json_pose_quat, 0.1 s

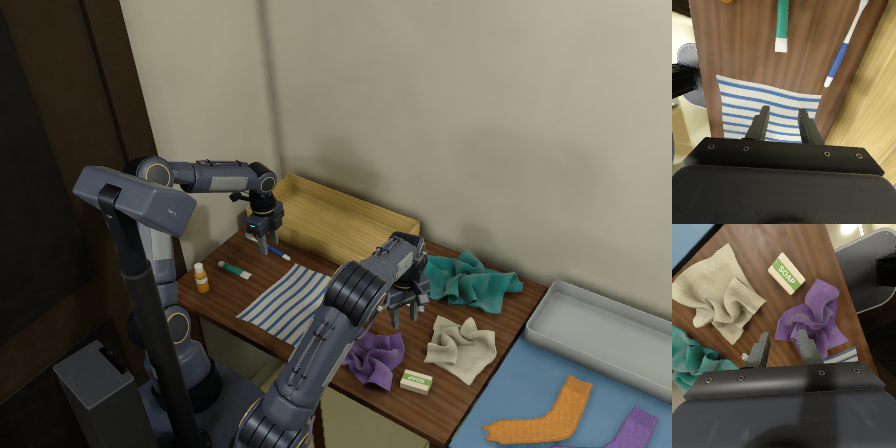R 508 -146 151, 0 0 -100, -95 30 0, 40. L 471 314 144, 0 0 -100, 97 26 0, 40. Base. Camera -371 -900 1376, 52 58 -63, 71 -70 -5
{"right": {"position": [0.508, -0.146, 0.151], "rotation": [0.001, 0.592, -0.806, 0.000], "gripper": 0.040}, "left": {"position": [0.471, 0.314, 0.144], "rotation": [0.002, -0.608, -0.794, 0.001], "gripper": 0.040}, "base": [0.000, 0.000, 0.000]}

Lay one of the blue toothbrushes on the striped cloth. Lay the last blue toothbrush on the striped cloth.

{"right": {"position": [0.516, -0.130, 0.145], "rotation": [0.001, 0.643, -0.766, 0.000]}, "left": {"position": [0.489, 0.306, 0.141], "rotation": [0.000, -0.659, -0.752, -0.002]}}
